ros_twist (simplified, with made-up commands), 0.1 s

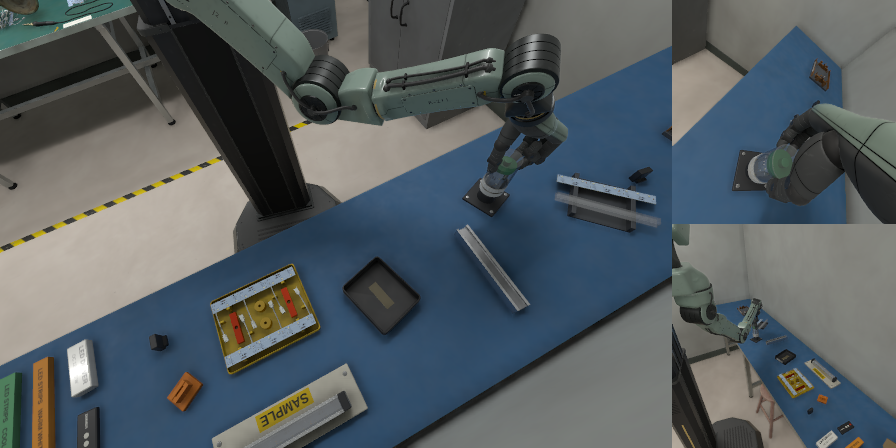R 387 596 139, 8 -16 -98, -13 98 -17, 48, tips 19 21 149, 31 87 150, 8 87 149, -14 52 67. Camera 736 188 689, -48 2 -88, 22 97 -9

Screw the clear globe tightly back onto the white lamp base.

twist: {linear: {x: 0.004, y: 0.005, z: -0.003}, angular: {x: -0.03, y: -0.08, z: -1.45}}
gripper: {position: 0.033}
thumb: {thumb_x: 0.000, thumb_y: 0.000, thumb_z: 0.000}
index: {index_x: 0.000, index_y: 0.000, index_z: 0.000}
middle: {middle_x: 0.000, middle_y: 0.000, middle_z: 0.000}
ring: {ring_x: 0.000, ring_y: 0.000, ring_z: 0.000}
